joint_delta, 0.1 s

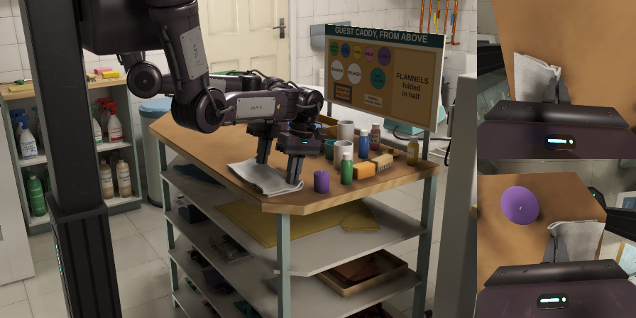R joints 8 -5 -19 75 14 -97 -86, 428 -88 18, -22 0 -98, -97 -2 22, 5. L joints 9 -7 -16 74 4 -96 -75, 434 81 20, -22 -1 -98, 97 2 -22, 5. Torso joints 930. Base. Camera -251 -1125 528, 42 84 -34, 88 -46 -4

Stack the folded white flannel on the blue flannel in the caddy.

R501500500496500493501499 L498498504496499494498499 B500500500
